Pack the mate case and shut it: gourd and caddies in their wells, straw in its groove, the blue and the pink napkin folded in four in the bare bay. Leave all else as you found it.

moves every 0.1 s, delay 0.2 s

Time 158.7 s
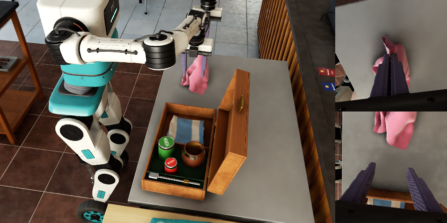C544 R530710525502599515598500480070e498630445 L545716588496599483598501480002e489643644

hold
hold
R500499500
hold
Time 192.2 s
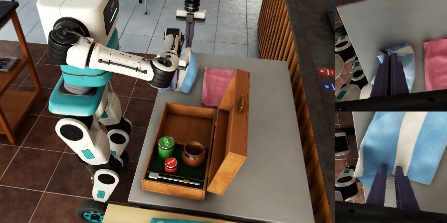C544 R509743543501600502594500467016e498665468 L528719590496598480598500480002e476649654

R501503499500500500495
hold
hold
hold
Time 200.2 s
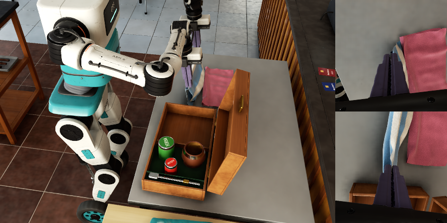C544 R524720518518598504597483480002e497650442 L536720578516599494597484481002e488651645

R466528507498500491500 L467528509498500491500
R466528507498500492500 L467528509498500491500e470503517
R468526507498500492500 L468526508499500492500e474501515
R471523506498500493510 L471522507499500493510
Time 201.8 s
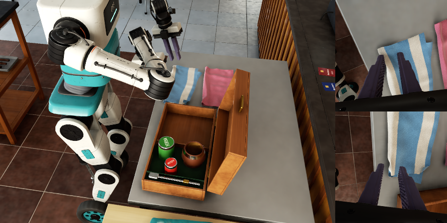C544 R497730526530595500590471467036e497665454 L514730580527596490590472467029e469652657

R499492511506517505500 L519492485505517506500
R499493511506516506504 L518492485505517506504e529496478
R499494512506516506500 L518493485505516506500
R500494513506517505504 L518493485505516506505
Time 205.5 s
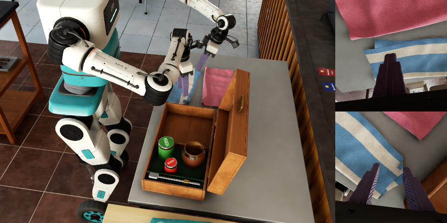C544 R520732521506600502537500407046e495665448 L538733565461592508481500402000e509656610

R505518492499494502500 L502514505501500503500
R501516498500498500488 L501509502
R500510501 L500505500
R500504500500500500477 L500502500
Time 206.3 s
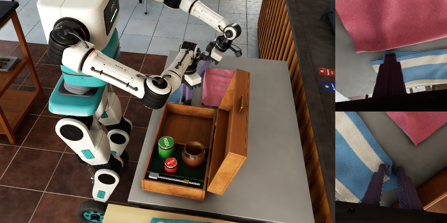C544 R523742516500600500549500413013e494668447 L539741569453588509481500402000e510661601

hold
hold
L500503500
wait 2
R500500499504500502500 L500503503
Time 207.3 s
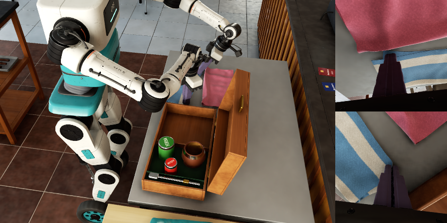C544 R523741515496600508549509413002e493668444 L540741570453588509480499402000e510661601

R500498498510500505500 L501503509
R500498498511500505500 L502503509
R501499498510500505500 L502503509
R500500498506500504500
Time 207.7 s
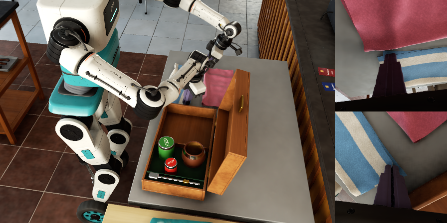C544 R523741514488597523547526416002e489670438 L540741573453588509480499402000e509661602

hold
hold
hold
R501501500496500498510
R501501500492500495508
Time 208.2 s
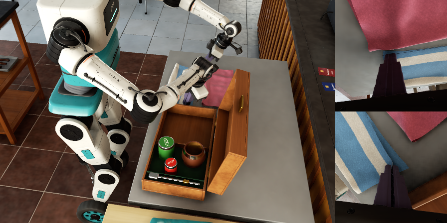C544 R523741514483594530546534418002e487672435 L541741574453588509480499402000e509661603

R501501500490500494500
R500501499490500495512
R500501499490500495500
R501501499491500495500
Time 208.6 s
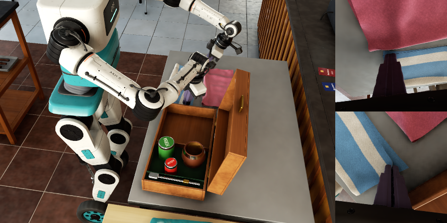C544 R523741514489597521547523415002e489670437 L541741574453588509480499402000e509661603

R504501494492500496500
R506501490493500497500 L500502502
R507498488494500497500 L500500502500500499500
R505492491495500497507e504489500 L500495501500500497510
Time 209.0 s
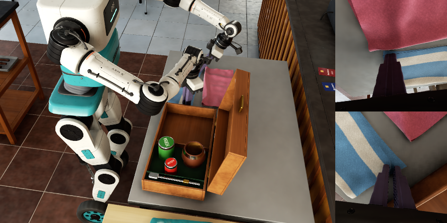C544 R524741512496600507549508413009e492669441 L541741574453588509480499402000e509661603

R500478500497501498500 L499483497499500494507
R494467510499504498511 L498473493498500490518
R488472519501509496500 L496475486498500490500
R484484525502513494511 L494483480498500492533
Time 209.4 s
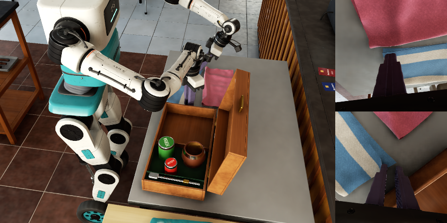C544 R526737509501600500548500412016e493664441 L540738574457590509480500402000e509659608

R482490528503515493500 L494488476498500493500
R482492529503516492511 L493490475498500493527
R483493530502517493500 L493491475498500492500
R484494530502517493504 L493492475498500492505
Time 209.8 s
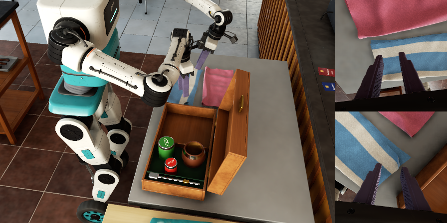C544 R519728519509600502532499405038e495663445 L538730566471595506480500402033e507654616

R486496531501516494500 L493495477498501492500
R487498531500517495504e505503538 L493497478497502492504
R488500532500517495500e503503542 L494498480497503492500e501495500
R489502533500517495503e500504544 L495498481497503492503
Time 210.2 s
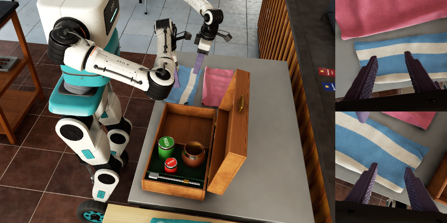C544 R512725532520598501507499400053e497666457 L535726555483598504479501402053e507652616

R490502533500517496500e498501544 L494499481498503492500
R492502529500515496500e499492539 L494500483498503492500
R495501517500509497500e500491523 L497500489
R498500506 L499500496499501499500
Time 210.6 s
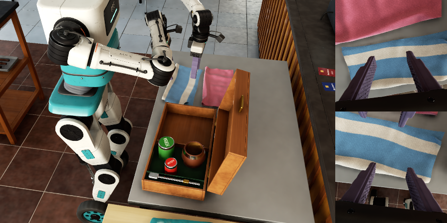C544 R507726547526596494481499402060e497667476 L533726547496600501475500403060e508651615

hold
hold
R504514499 L501515501
R508528499 L501529501500501500500
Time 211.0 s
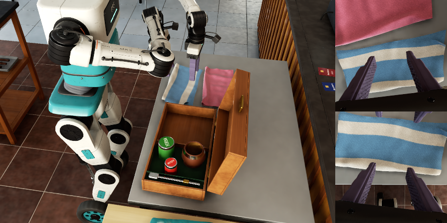C544 R506726551528595491473500404060e497664483 L532726544500600500473500404060e508651615

R509534499500501500500 L501536501
R508533500 L502535501
R504525500 L500526501500501500500
R501515500501501500485 L500515500500501499485
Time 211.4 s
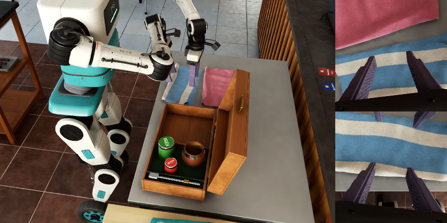C544 R508735551528595491472499404060e495669482 L533736544500600500472500404060e507656614

R500507500 L500507500
R500505499500501500490 L500504500500500500490
R500505500500500501490 L500504501500500501490
R500505499500499501490 L500504501500500501490
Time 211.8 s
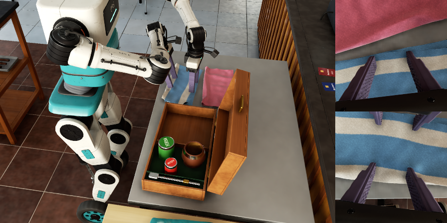C544 R509742551529595492471500404060e494672482 L533743544501600500471500404060e507659613

R500505499500500501490 L500504501500500500490
R500505499500501500490 L500504501500500500490
R500505499500500500490 L500504502500500501490
R500505499500500501490 L500504501500499501490
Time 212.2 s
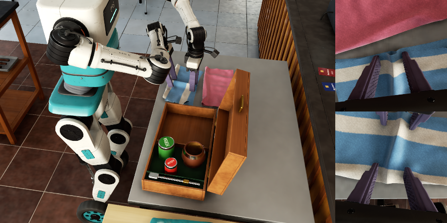C544 R510742551529595492472500404041e494672482 L533743544501600500471500404036e507659613

R500505499500500501490 L500504501501499500490
R500505499500500501490 L500504502501500500490
R500505499500500500490e501498500 L500504501500500501490
R500505499500500500490 L500504502500500501490
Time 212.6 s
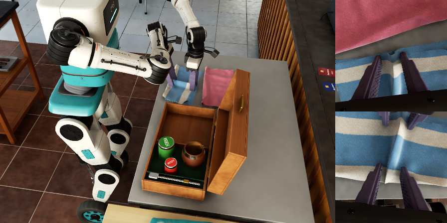C544 R510742551529595492471500404026e494672482 L533743544501600500471500404037e507659613

R499505499500500501490 L500504502500500500490
R499505499500500501490 L500504501500500500490
R500505499500500501492
R500505499500500501492 L500504502500499501492
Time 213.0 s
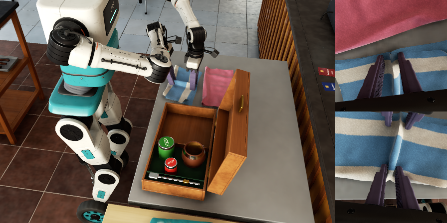C544 R510742551529595492472500404017e495671482 L533743544501600500471500404027e507660613

R499505499500500501493 L500504502501499501492
R499505499499500500495 L500504502501500501492
hold
R499505499500500501500 L500504502500500500495
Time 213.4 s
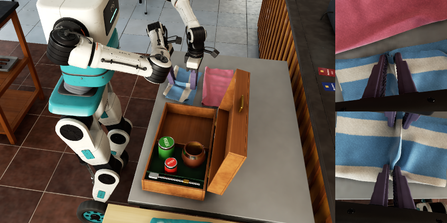C544 R510742551529595492472501404009e495671482 L533743544500600500472500404017e507660613

hold
hold
L500504502500500500515
L500504502500500500536
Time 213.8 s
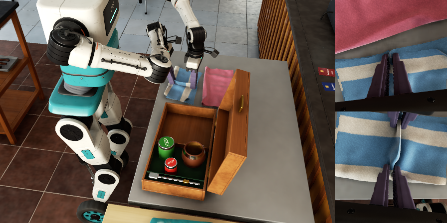C544 R510742551529595492472501404008e495671482 L533743544500600500471500404004e507660613

hold
L501503501501500501540
L501503501501500501540
L500502501500500500521
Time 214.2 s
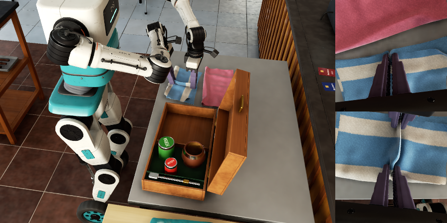C544 R510742551529595492472501404008e495671482 L533743544501600499471500404016e507660613

hold
hold
L500498500
L500494499
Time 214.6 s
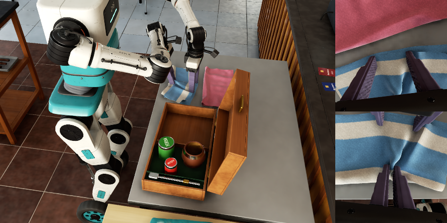C544 R510742551529595492472501404008e495671482 L533743544500600500471500404058e507660613

L500497499
L500503499
L500506499
L500506499500499500487
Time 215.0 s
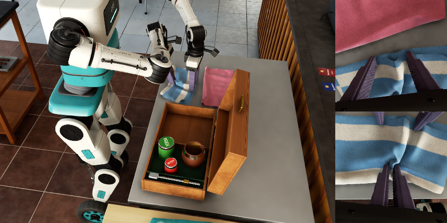C544 R510742551529595492472501404008e495671482 L533741544500600500471500404058e507659613

L500505499500500500500
L500504500500501501490
L500504500500500501490
L500504500500499500490
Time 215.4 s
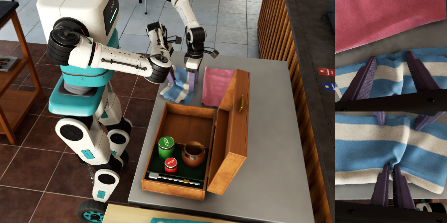C544 R510742551529595492472500404008e495671482 L533743543501600500471500404058e507660612

L500504501500500500490
L500504501500501500490
L500504501500500500490
L499504501500499500490
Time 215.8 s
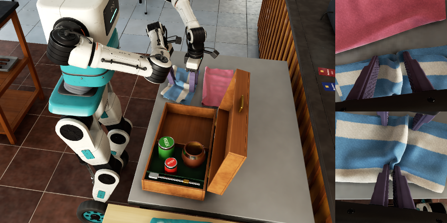C544 R510742551529595492472501404008e495671482 L533743543500600500471500404048e507660612

L499504501500499501490
L500504501500500501490
L500504501501500500490
L500504501501500500490
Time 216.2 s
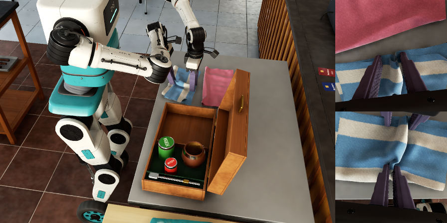C544 R510742551529595492472501404008e495671482 L533743543500600500472500404038e507660612

L500504501500500500490
hold
hold
L499504501500500501490
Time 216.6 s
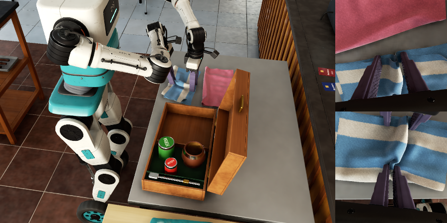C544 R510742551529595492472501404008e495671482 L533743543500600500471500404038e507660612

L499504501500500501490
L500504501500500500490
L500504501500500500490
hold
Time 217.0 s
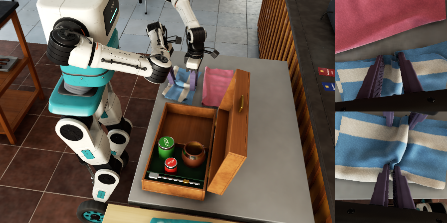C544 R510742551529595492472501404008e495671482 L533743543500600500471500404028e507660612

L499504501501500501491
L499504501501500501491
L500504500500500500495
L500504501500500500495
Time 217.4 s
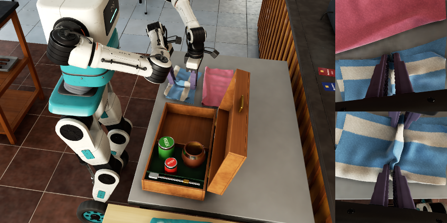C544 R510742551529595492472501404008e495671482 L533743543500600500471500404011e507660612

L499504501500500500495
hold
hold
hold
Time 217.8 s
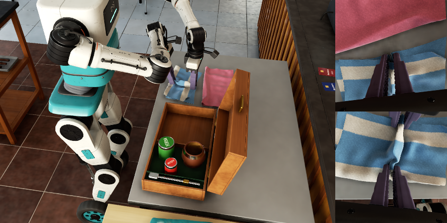C544 R510742551529595492472501404008e495671482 L533743543501600500471500404011e507660612

hold
R499503499 L500503501
R499502499 L500501501
R500501499 L500500500
R500499499 L500498500
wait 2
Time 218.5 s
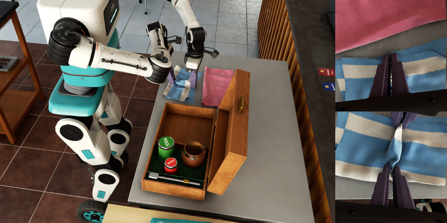C544 R510742551529595492472500404008e495671482 L532743543500600500471500404003e507660612

hold
R499491500500502500500 L500490500500502500500
R499480499500504500500 L500477501500503500500
R499466499500499500500 L501464502500499500500
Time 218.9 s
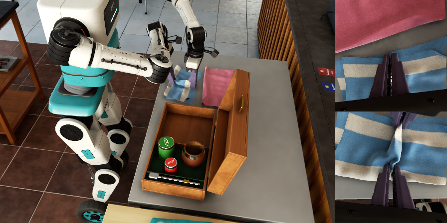C544 R510741551528596492472500404007e495671482 L532742543500600500471500404003e507659612

R499456498500493500500 L502456503500493500500
R498452496500491500500e510472493 L502452503500491501500
R498452496499491500500e511462493 L502452504500491501500
R498456496499491500500e509461495 L502456504500491500500
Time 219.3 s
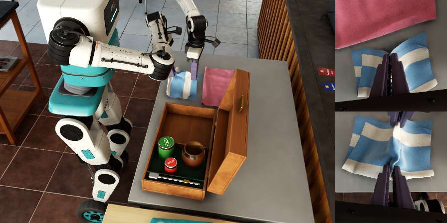C544 R509728550529596493474501403008e497665480 L533727544501600500474500404003e508653615

R498464497500493501500e507461494 L502464503501492500500
R498480499500496501500e504474496 L501479501
R499494500e501491500 Le500494498
Re500499500 L501500500
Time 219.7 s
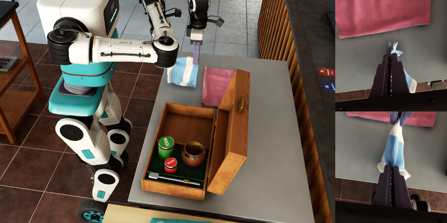C544 R508709549530595496487500401003e501649477 L533708546500600500486500401003e508644616

L501501500500500500500
hold
hold
hold
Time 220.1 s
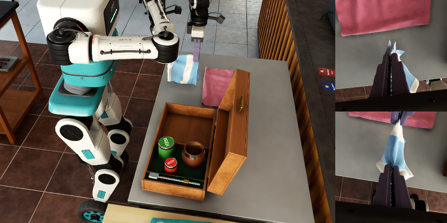C544 R508707549529595497488500401003e501646477 L533707546500600500487500401003e508643616

hold
hold
hold
hold
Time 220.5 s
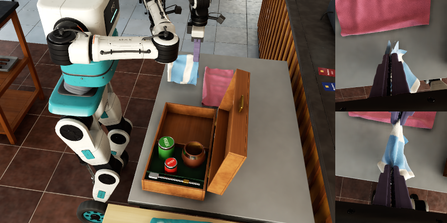C544 R508707549529595496488500401003e501646477 L534707545500600500487500401003e508643616

hold
hold
hold
hold
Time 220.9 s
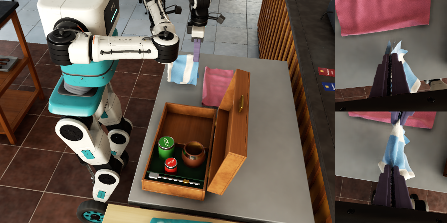C544 R508707549529595496488500401003e501646477 L534707545500600500487500401003e508643616

hold
hold
hold
hold
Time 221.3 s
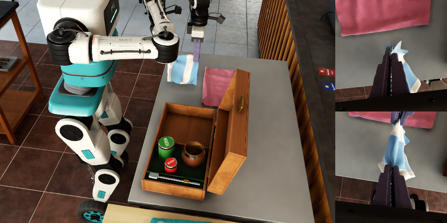C544 R508707549529595496488500401003e501646477 L534707545500600500487500401003e508643616

hold
hold
hold
hold
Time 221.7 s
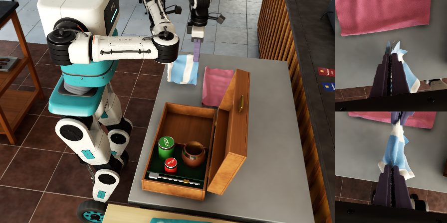C544 R508707549529595496488500401003e501646477 L534707545500600500487500401003e508643616

hold
hold
R502495486499493500500 L501495493499492499500
R505491473498485500500 L502491486498485499500
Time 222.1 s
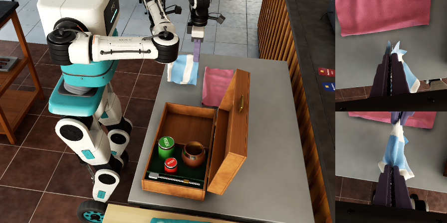C544 R508707549529595496488500401003e501646477 L534707545500600500487500401003e508643616

R506489467498482500500 L502489482498482499500
R506490467497481499500 L502490482497481500500
R507489467497481499500 L502490483497481500500
R507489467497482500500 L501491483498482499500
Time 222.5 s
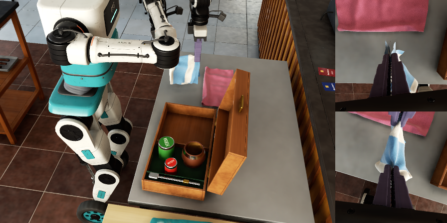C544 R510704539530595500506498400003e502644465 L534704541501600498506498400003e509642613

R506490466497482500500 L501491482498482499500
R506490466497481499500 L501492482497481499500
R506491467497481499500 L501493482497481499500
R506492467497482500500 L501493481497481499500
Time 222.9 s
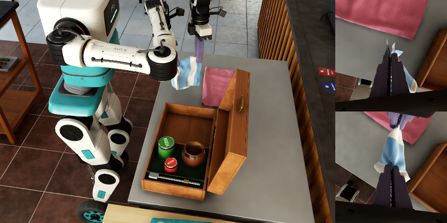C544 R513699525531595505534494406003e499642447 L535700533503600495533494406003e511640608

R508494464497482499500 L501494478497481499500
R508496461497481498500e473497457 L500495474497482498500
R509498459497481497500e469498458 L499496470498482496500
R510499457497482496500 L499497467498482496500
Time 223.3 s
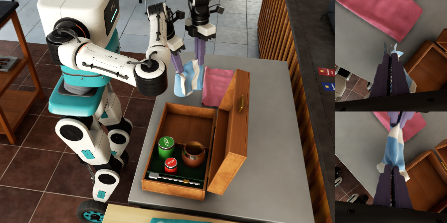C544 R516696510530595510559490420003e491641428 L536697524506599492559490420003e512639602

R510501456497482496500 L499499466497482496500
R511502456496482495500 L498501465497482495500
R511503457496482495500 L497502465497482495500
R511502456497481496500 L497502465497482495500
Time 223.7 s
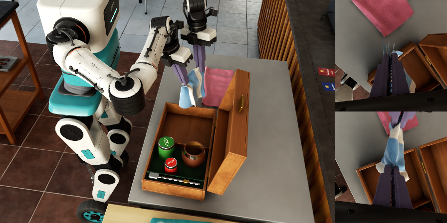C544 R521695491532594515578484440003e476641410 L535695510514599491578483440003e513637590

R511502456497481496500 L497503466497482495500
R511504458497482495500 L498505467497482496500
R513513464497485496500 L502512471497485496500
R514524471498489497500 L505523477497489497500
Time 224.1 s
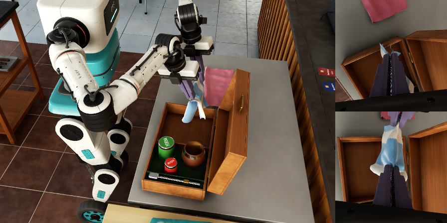C544 R526696472533592520590476464003e459643398 L534696495524597493590475464003e512637575

R510535483498494497500e491506497 L506535487498494497500
R503542494498498497500 L503542497499498497500
R491539501499500496500 L491540503499500496500e500530504
R480533504499501494500 L480535506499501495500e495557508
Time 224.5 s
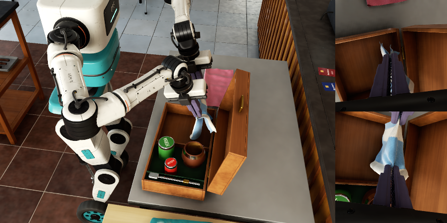C544 R531706460534591524594470481003e451645395 L536706485529595494593470481003e510641564

R474529505498501494500 L475531506499501495500e486574508
R473528506498500494500 L475529507499500495500e480567506
R475528506499500495500 L476528507499499495500e478554505
R476526505500500497500 L477526506499499495500e477545504
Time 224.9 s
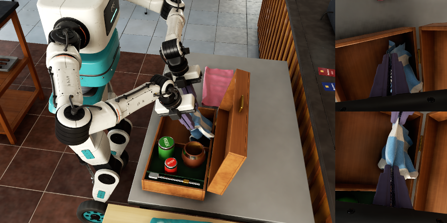C544 R524722461540589522591463482003e445649393 L529721486535593492591464481003e507663566

R477524505500500497500 L477525506500500496500e478537504
R479522505499500498500 L480522505e480529503
R487513503 L488514503500500499500e488517502
hold
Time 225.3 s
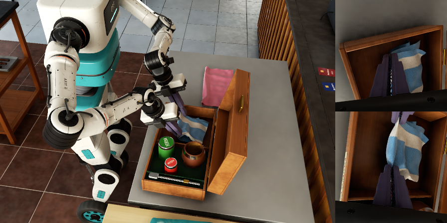C544 R513733463546586521589457482003e439651392 L518733488542590491589457482003e497684568

R500500500500500500500
hold
hold
R500500499500500500507 L500500501501500500507
